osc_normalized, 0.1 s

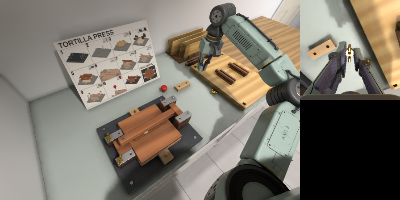R 758 -206 988, 0 0 -100, -19 -98 0, 13. Base. Camera 261 218 1444, 60 -19 -78, -26 -96 3

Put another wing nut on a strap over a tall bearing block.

[-0.057, 0.079, 0.133, 0.000, 0.000, 0.000, 1.00, 0.000, 0.000, 0.000]
